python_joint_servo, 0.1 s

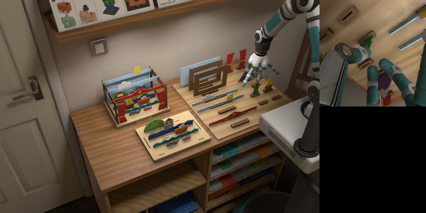R joints 10 29 115 1 36 -11, 530 -82 145, 0 1 -100, 100 -1 0, 20, tips 0 -18 147, 110 -36 132, 11 15 147, -11 15 147, -113 -36 129. Torso joints 743. Base. Camera -556 977 1213, 69 -31 -66, -44 -90 -3
arm.servo_j([0.179, 0.505, 2.003, 0.017, 0.631, -0.187])
arm.gripper.move(0.020)
arm.move_thumb(0.000, -0.018, 0.147)
arm.move_index(0.110, -0.036, 0.132)
arm.move_middle(0.011, 0.015, 0.147)
arm.move_ring(-0.011, 0.015, 0.147)
arm.move_little(-0.113, -0.036, 0.129)
torso.move(0.743)
base.move(0.000, 0.000, 0.000)

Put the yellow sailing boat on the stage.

arm.servo_j([0.289, 0.549, 1.955, 0.005, 0.633, -0.286])
arm.move_thumb(0.000, -0.018, 0.146)
arm.move_index(0.114, -0.037, 0.128)
arm.move_middle(0.011, 0.014, 0.147)
arm.move_ring(-0.011, 0.015, 0.146)
arm.move_little(-0.114, -0.037, 0.128)
